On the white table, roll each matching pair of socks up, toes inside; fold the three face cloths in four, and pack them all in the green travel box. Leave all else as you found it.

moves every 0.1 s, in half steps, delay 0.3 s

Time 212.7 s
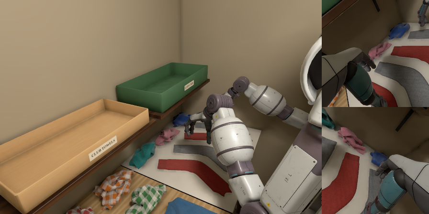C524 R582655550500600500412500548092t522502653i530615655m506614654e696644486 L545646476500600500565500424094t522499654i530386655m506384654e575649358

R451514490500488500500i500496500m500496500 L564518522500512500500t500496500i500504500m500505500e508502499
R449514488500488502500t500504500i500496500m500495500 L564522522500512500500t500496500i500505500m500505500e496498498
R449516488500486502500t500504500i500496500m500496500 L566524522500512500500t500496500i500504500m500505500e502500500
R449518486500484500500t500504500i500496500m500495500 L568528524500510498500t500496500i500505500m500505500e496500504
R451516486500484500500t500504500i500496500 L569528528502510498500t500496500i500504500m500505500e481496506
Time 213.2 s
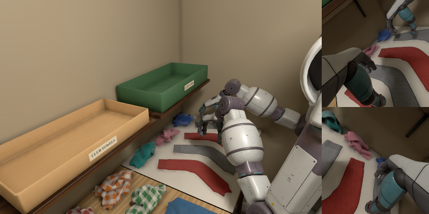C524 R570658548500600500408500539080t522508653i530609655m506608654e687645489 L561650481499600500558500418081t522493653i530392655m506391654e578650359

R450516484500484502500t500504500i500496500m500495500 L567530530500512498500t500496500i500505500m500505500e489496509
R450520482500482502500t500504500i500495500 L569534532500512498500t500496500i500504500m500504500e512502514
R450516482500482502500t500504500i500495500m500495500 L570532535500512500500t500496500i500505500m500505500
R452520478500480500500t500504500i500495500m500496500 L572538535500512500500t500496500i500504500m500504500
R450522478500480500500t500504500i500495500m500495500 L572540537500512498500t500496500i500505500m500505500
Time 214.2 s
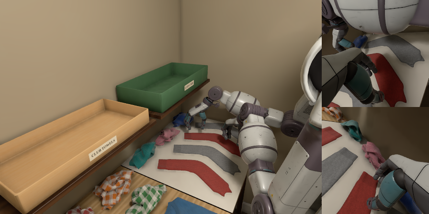C524 R545668539500600500400500508055t522519653i529595655m506594655e670643495 L596667497500600500541500409057t522482653i529405655m506405654e586652366

R498500498500500500500t500501500i501500500m499500500 Lt500490499i500507499m500504499
R500500500m500501500 Lt500499500i501500500m499500500
Li500498500
Ri500501500m500501500 L500502500t500503500
R500506500 L500506500i500498500m500499500
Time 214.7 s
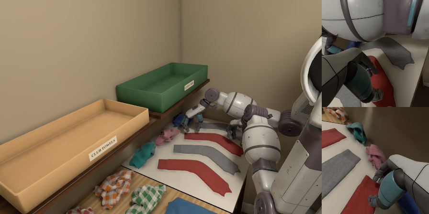C524 R542669538500600500400500504048t522524653i530592655m506592654e668642496 L600669499500600500539500408044t522474653i530411654m506409654e588652368

R500512500500500502500 L500512500502500500500
R500518500 L500518498504500502500e493500487
R502522500500500504500 L500522498
R502524500 L500524498504500502500
R500526500500500504500 L500524500504500500500
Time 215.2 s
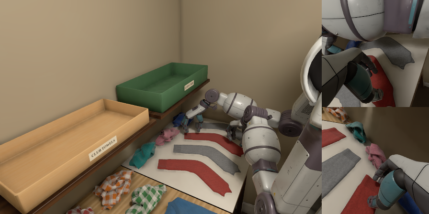C524 R542671538499600500400499504050t522523653i530593655m506593654e669643495 L600671499500600501539501408050t522477653i530407654m505407654e588652367

R500520500 L500520498
R500514500502500502500 L498514500502500500500
L498508500
R500502500
hold
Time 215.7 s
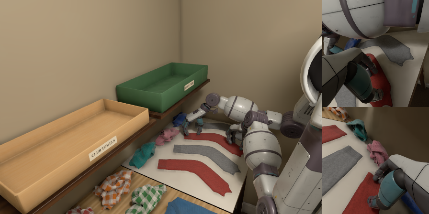C524 R542676538497600500400497504050t522523653i530593655m506593654e670644493 L600676499499600503539503408050t522477653i530407654m505407654e588652363

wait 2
R500502500 L500502500
R500506500 L500504500
R500508500 L500506500
R500508500 L500506500
R500506500 L500506500
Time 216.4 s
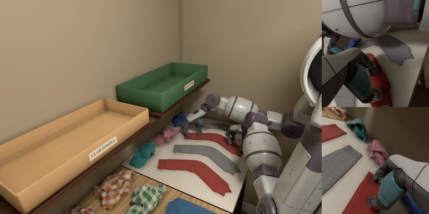C524 R542677538497600500400496504050t522523653i530593655m506593654e670644493 L600677499499600503539504408050t522477653i530407654m505407654e588652363

R500508500 L500506500
R500508500 L500508500
R500508500 L500508502
L500508502
hold
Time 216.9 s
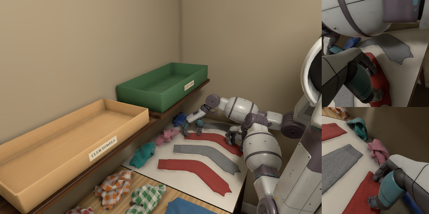C524 R542678538497600500400497504050t521522653i530593655m506593654e670644493 L600679499499600503539504408050t522477653i530407654m505407654e588652362

Rt500501500
L498506502
hold
Lt501501501
hold
Rt500502500i500498500m500498500 Lt500499500i500502500m500502500
R502506502t501505500i500496500 L498506502t501494500i500503500
Rt501515498i500490498m500495499 L496506504t501484497i500510498m500505499
R504506500t502527494i499483496m500492498 L495506505t503472494i500517497m501509498
R504504500t503534491i499479495m500488497 L495506507t503466490i500521495m501512497
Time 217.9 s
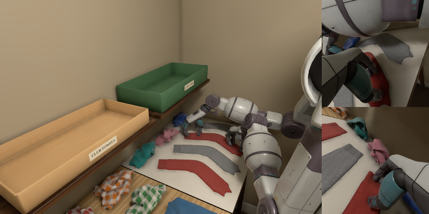C524 R543678538497600500400497504049t521523653i530592655m506593654e670644493 L600679499499600503539503408049t521477653i530408654m506408654e588652363

R504504500t503526492i500483496m500489498 L497502506t503475492i500517496m500511498
R504502500t501513496m500492499 L498500504t501488497m500508499
R504504498t500502501i500496500 L500502504t500502502i500502500
R506506499t499498502i500497500m500498501 L498506504t499505503i499501501m500502501
R506508501t499493503i500501501m500501501 L498508504t499509504i500497502m500499501
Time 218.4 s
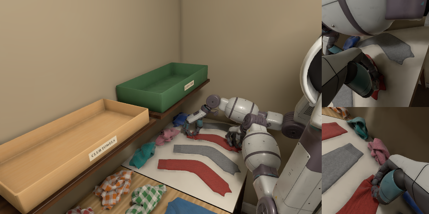C524 R543679538497600500400497504001t524554646i530572651m506579652e672644493 L599680500499600503539503408000t524443645i530428650m506421651e588652363

R506510501t499487504i500506502m500503502 L498508504t499514505i500494503m500497502
R506512501t498483505i500509503m500504502 L500510504t499517505i500490503m500495502
R506510501t499487504i500507503m500501502 L498510504t499514505i500492503m500497503
R506510501t499492503i500506502m500503502 L498510504t499513504i500493502
Rt500501500i500500501m500499500 L498510504t500508503i500497501
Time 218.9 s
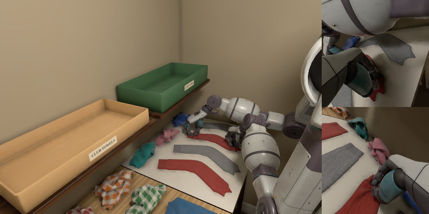C524 R544679538496600501400496504007t522548650i530573652m506578653e673644492 L599680501499600504539504408006t522452650i530427652m506423652e588652364

R506510501t501512497i500493498m500496498 L498510504t500506502
R506508501t502521493i500486495m500492497 L496510504t501493498i500507498m500503498
R506508501t503526490i500482493m501491497 L496508504t502480493i500515495m500507497
R504504502t503520491i500486494m501492497 L495506505t504470488i500521493m500510496
R504504500t503519491i499485494m500494498 L497502506
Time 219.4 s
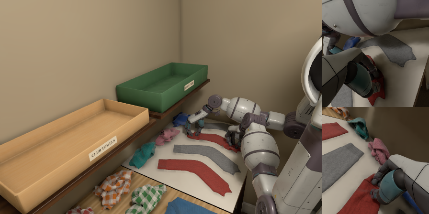C524 R546679538496600500400496504007t522549650i530574653m506578653e674644492 L598680502499600504539504408016t521457652i530421654m506422654e588652366

R504504500t503519491i499484494 L497502506m500505499
R506504499i499483494 L500504504t504482492i499515494m500504499
R506506499t503519492m500496500 L500504504t504481492i499516494m500505499
R506508499i499484494 L500506504m500505498
Rm501495499 L497506506t504480491i499517493m500506498
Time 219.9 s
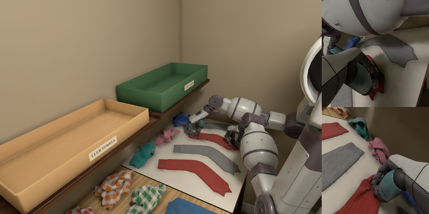C524 R547679538496600500400496504000t522557648i530572653m506570651e675644492 L598680503499600504539504408000t521444648i530429652m506430651e588652366

Rt504516493i499482493m501495498 Lt504479491i499518493
R502510500m501495498 L500508502m501506498
Rm500494498 Lm501506498
Rt504517492 Lt504478490i498518493m501507498
Ri498481493 L502506500m500507497
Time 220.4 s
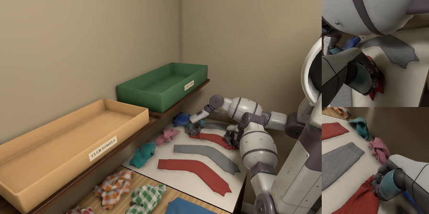C524 R548679538496600501400496504000t521560647i531570653m506569652e676644492 L597680504499600504539504408000t521444649i531430653m506431652e588652367

Ri498481492 Li498519492
Rt504518491 Lt504477489m500508497
Rm501494497
hold
Lt505476489i499520492
Rt504519491
R502504498500500500500 L498500498
R500494498500500502500 L498492498t505475488i500521491m501508496
R500478498500500504500i498480492 L496476498m501509496
R498458498499498508500m500493497 L498458498
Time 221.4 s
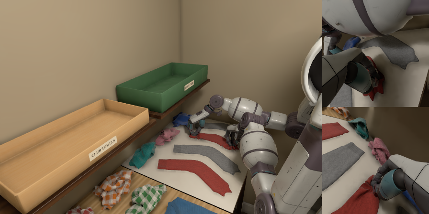C524 R548679538496600500400496504000t521560648i531569654m506568652e676644492 L598680504499600504539504408000t520444650i529431654m505432653e588652367

R500448496501498510500 L498448496
R502450496501500512500t505520491i500479491 L500448496t505475488
R502452498499500512500 L500450498
R502452500499500512500 L500450500
R504454502501500512500t505521490m500493497 L500450500498500500500e491496525
